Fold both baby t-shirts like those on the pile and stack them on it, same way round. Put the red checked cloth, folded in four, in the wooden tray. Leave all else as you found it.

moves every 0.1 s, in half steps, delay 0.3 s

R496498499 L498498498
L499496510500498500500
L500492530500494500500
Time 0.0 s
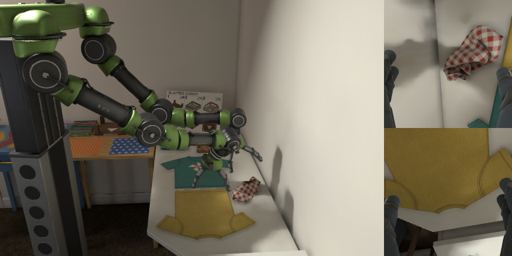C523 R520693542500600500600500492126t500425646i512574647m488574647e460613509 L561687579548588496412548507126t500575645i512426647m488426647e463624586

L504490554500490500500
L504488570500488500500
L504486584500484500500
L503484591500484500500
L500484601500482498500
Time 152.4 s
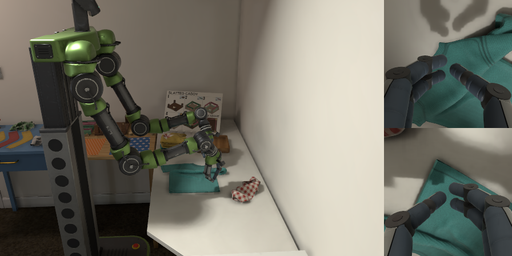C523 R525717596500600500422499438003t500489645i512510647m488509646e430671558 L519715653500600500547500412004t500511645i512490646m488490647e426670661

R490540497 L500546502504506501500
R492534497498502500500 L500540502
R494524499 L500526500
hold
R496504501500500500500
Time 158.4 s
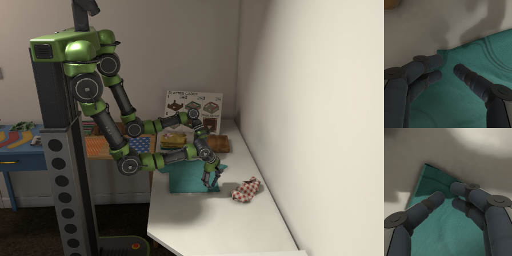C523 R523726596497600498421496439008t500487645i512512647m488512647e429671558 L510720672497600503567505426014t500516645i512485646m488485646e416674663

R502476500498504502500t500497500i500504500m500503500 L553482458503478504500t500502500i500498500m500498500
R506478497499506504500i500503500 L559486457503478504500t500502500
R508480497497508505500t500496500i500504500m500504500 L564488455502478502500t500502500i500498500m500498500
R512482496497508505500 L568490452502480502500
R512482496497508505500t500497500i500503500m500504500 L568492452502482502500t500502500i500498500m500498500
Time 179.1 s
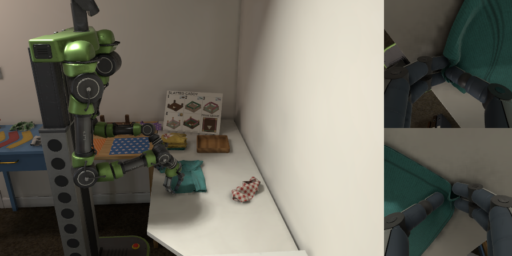C523 R476730591500600500427500431005t500490642i512511644m488512644e386676541 L454731647501600500588499452000t500505639i512492643m488492643e352669659

R505506505t500515493m500486494 L505506495
R505506505t500516491i500485493m500485493 L505506495
R505506503m500484493
hold
hold
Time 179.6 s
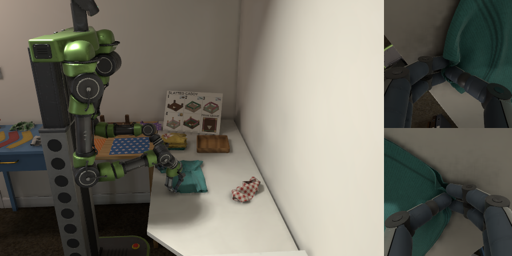C523 R477730592500600500427500431000t500496640i512506643m488507644e387676542 L455730647501600500588499452000t500505640i512493643m488492643e354670659

hold
R500504500
hold
Rt500516491
hold
L500506500
hold
Ri500485493 L500504500
R502502500 L504496499
R502498500 L506488501
R504496499 L510476501
R504492499 L512468502
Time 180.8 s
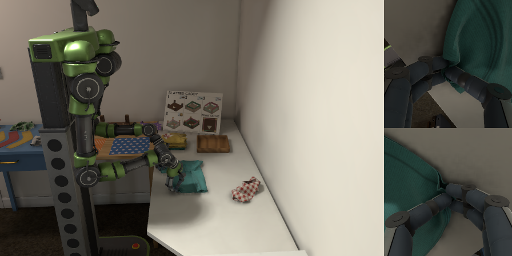C523 R477730593500600500427500431000t500496640i512506644m488507644e388677542 L456730646501600500588499452000t500505640i512493643m488492643e354670659

R504488499500500502500m500484492 L516464502500500502500
R504486499501500504500 L520460501501500504500
R506484499499500506500 L524460501501502506500
R508484499499500508500 L527458502499502508500
R508484501499502510500 L531458502499502510500
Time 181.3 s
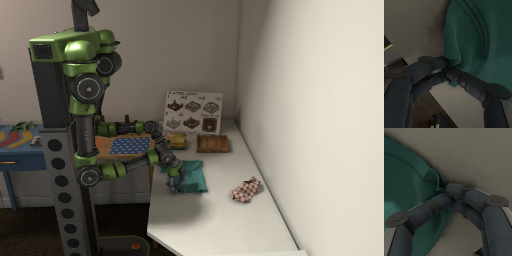C523 R478729593500600500427500431000t500495640i512505644m488507644e388677543 L458725646500600500588500452000t500505640i512493643m488492643e356671659

R508486501500502512500 L533458503500500512500
R510486501498502512500 L537460503500500512500
R510486501498502514500 L539460503500500512500
R512486500498502514500 L543464504500502512500
R512486500500502514500 L545468504500502514500
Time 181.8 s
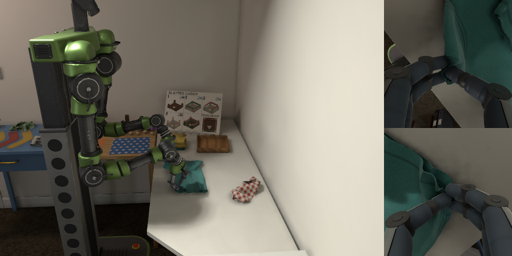C523 R480726593493600499427495432000t500495640i512505644m488507644e392677545 L464717647494600500587505451000t500505640i512493643m488492643e366674658

R512490500500502512500 L549472503498500514500
R512490500500502512500i500485492 L551476503498500514500
R514492500498500514500 L551482503500500512500
R514494500498500514500 L551488505500502512500
R514498500498502514500 L551494505500502512500
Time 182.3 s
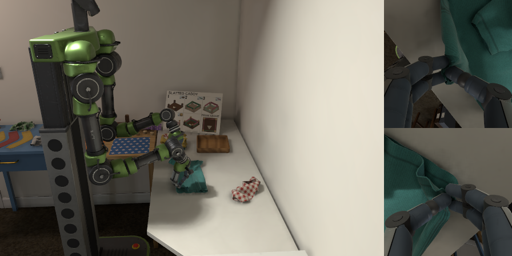C523 R482724593484599499427487433000t500495640i512505644m488507644e399677548 L473711648484599499586513451000t500505640i512493643m488492644e382677657

R512500500500502514500 L551498505500502512500
R514500500500502514500 L549504503500500512500
R512502500500502514500 L547510501500500512500
R512504500498502512500 L545516502498500512500
R510506501498502512500 L543520502498502512500
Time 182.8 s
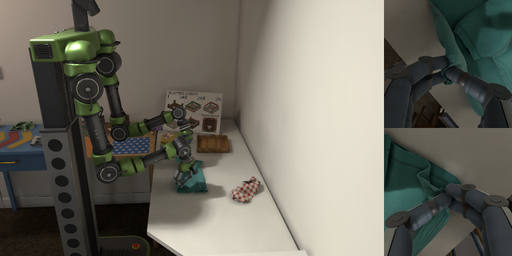C523 R485723593474596498428479434000t500495640i512505644m488507644e407677551 L484709649475597499584521450000t500505640i512493643m488492644e399677657

R510506501500500512500 L541524504499502510500
R510508501500500512500 L539526503499502510500
R510508499500502512500 L535528503499500510500i500515493
R508508499499502510500 L531530502499500510500
R506508499499502510500 L525530503499500510500
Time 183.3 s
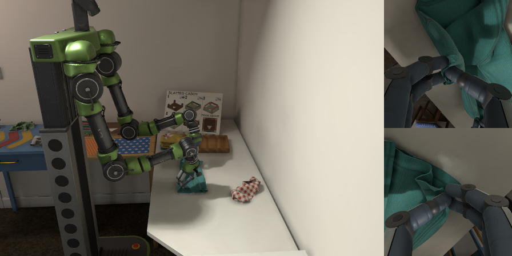C523 R488724593465594498430472435000t500495640i512505644m488507644e413676553 L493713649467594498581528449000t500505640i512493643m488492644e412675658

R504508501499500510500 L523528503499500508500m500515493
R504510499499500510500 L518528501499500508500
R504508501499502508500 L516526502499502506500
R504508499499502508500 L512524500501502506500t500484491
R502506500499502506500 L510520501501500506500
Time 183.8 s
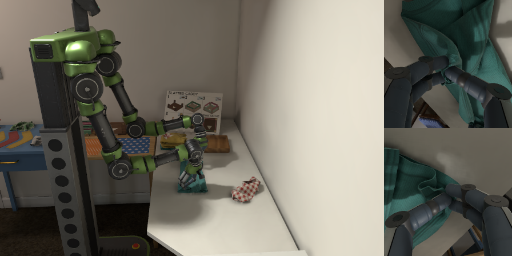C523 R489726593458591498432466435000t500496640i512505644m488507644e419674555 L499719650460592498579533449000t500505640i512493644m488492644e420672658

L506514499501500504500
hold
L500502500
hold
hold
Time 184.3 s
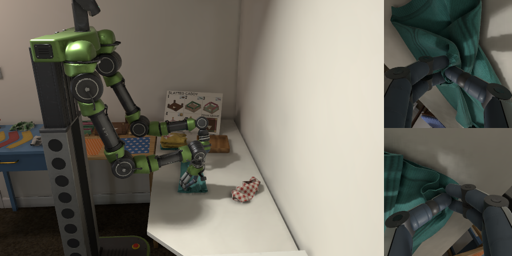C523 R490728593453588498433463436000t500496640i512505644m488507644e422674556 L501724650456590498577537448000t500505640i512493644m488492644e426671658

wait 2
L494492499500500498500
R500500500 L488484500499500496500
L482478499501500492500
L478474499501500492500
R500498500 L473470498501500490500
L471468496501500490500
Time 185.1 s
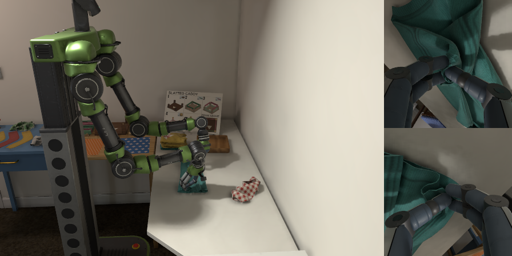C523 R490728593453588497433463436000t500496640i512505644m488507644e422673556 L500723650457590498578536448000t500505640i512493644m488492644e425671658

R502498500 L465468497500500488500
L463470497500500488500
L457472496500500486500
R500498500 L455472496500500484500
R502498500 L451472495502498484500
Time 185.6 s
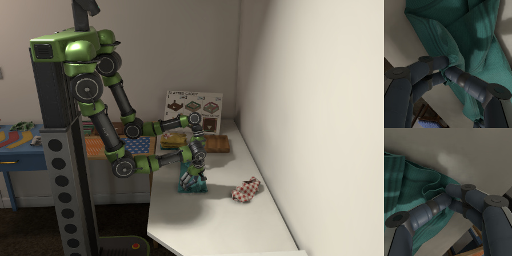C523 R491728593453588497433463436000t500496640i512505644m488507644e423673556 L495717650464593498580530448000t500505640i512493644m488492644e417674658

L445472496501498482500i500515493
R502498500 L441476494501498482500
L436480493501498480500
R502498500 L436488493501498482500
L434496493501498482500t500483491
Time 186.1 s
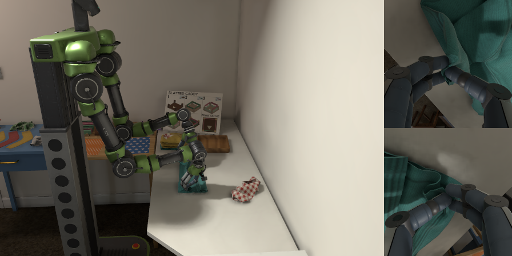C523 R491728594453588497433463436000t500496640i512505644m488507644e423673556 L486712649475597499584521449000t500505640i512493644m488492644e404676657

R502498500 L433512495502500486500
R502498500 L433528495500500488500
R502498500 L439536497501500490500i500516493m500516493
R502498500 L451534497i500516492
R502498500 L480518499500500500500
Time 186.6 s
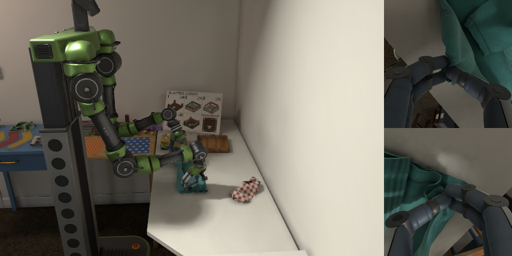C523 R492728594453588497433463436000t500496640i512505644m488507644e424673556 L474711648488599500586510450000t500505640i512493644m488492644e384677657

L508500499499500510500t500482490i500516492
R502500500 L539486503499500518500m500516492
R504500499 L559480504499500524500
L565482505500500526500i500517492m500517492
R502498500 L563490503498500527500
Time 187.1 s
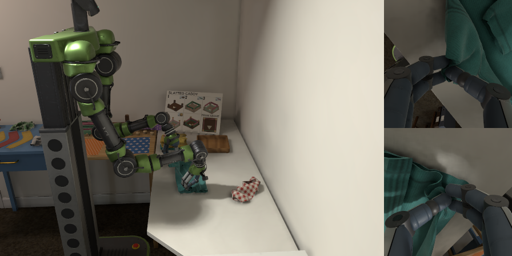C523 R492727594453588497433463436000t500496640i512505644m488507644e425673556 L468715647488599499586510450000t500505641i512493644m488492644e374676658

L557502504497502525500
R500496500 L553512503497502525500
R500498500500500502500 L547520503499502522500
L545526502499502520500
R502498498 L539528503499502518500
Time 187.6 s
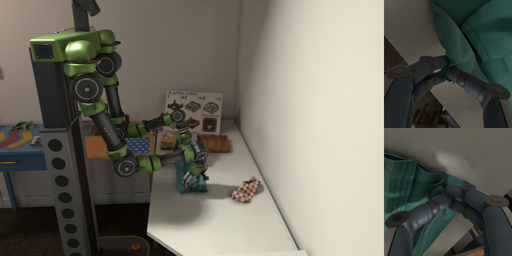C523 R493727594453588497433463436000t500496640i512505644m488507644e425673556 L480714648471596498583524449000t500505641i512493645m488492645e396677657

L533528503498502514500
L527526502500500512500
R500498500 L523524503499500508500
L520522501501500508500
L516520502501500506500
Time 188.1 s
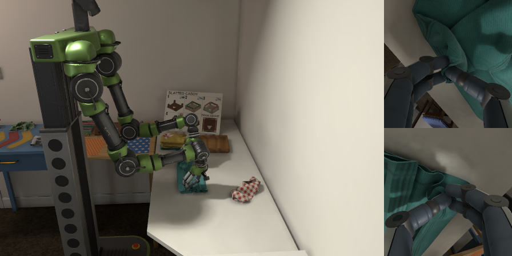C523 R494727594452588498433462436000t500496640i512505644m488507644e426672557 L489719649457590498578535448000t500505641i512493645m488492645e412675658

L510514501
hold
hold
hold
R500498500501500492500t500515492i500486493m500486493 L500498498499500492500t500484491i500515492m500515492
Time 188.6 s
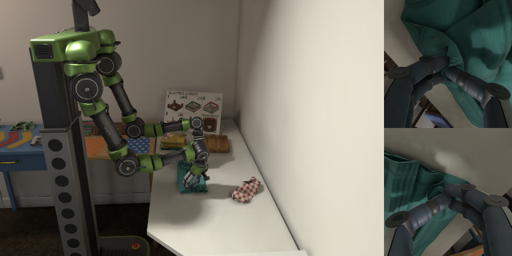C523 R494727594452588498433462436000t500496640i512505644m488507644e426672557 L492723649453588498576539448000t500505641i512493645m488492645e419673658

R502498502500500486500t500514493i500488494m500487494 L502498498500500488500t500486493i500513494m500513494
R503496504501500482500t500509496i500492496m500491496 L503498495499500482500t500491496i500509496m500509496
R503496504501500480500t500497502i500502500m500501500 L503498495501500480500t500503502i500499500m500499500
R503496504501500480500t500490505i500508503m500507502 L503496495501500480500t500511504i500492502m500493502
R503496504501500478500t500486505i500511503m500510502 L505496495501500480500t500513504i500491502m500491502
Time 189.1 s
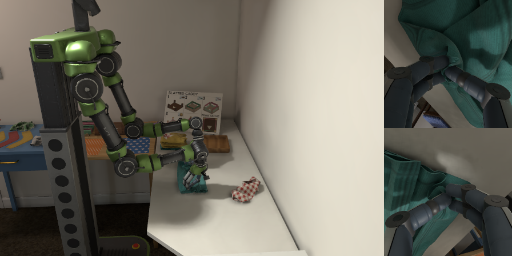C523 R494727594456590498431465436000t500496640i512506644m488507644e425673556 L493723649456590498577536448000t500505641i512493645m488492645e418673658

R503496504501500478500t500486504i500511502m500510502 L505498493501500480500t500514503i500489501m500490501
R503496506501498480500t500493501i500506501m500506501 L505498493501500480500t500507501i500494500m500494500
R505498503501500480500t500497500i500504500m500504500 L505498495501500478500t500504500i500495500m500496500
R507496503501500478500t500498500i500503500m500503500 L507498495501500478500t500503500i500496500m500496500
R507498503501500478500 L509500495501500476500
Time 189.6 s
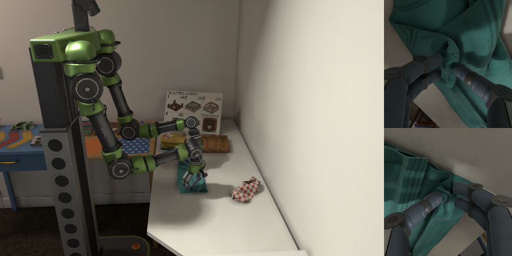C523 R495727595470595498427476436017t500482646i512516647m488516646e419674555 L494723648470595498582525448018t500519645i512484646m488483646e412675657

R507496505503500475500t500497500i500503500m500503500 L509500495501500476500t500504500i500496500m500496500
R507498505503500475500 L511500494501500476500
R507498503501500476500t500497500i500503500m500503500 L511500494501500478500t500504500i500496500m500496500
R507498503501500476500 L511502494501500478500
R507498503501500478500t500498500i500502500m500502500 L512502496501500478500m500497500
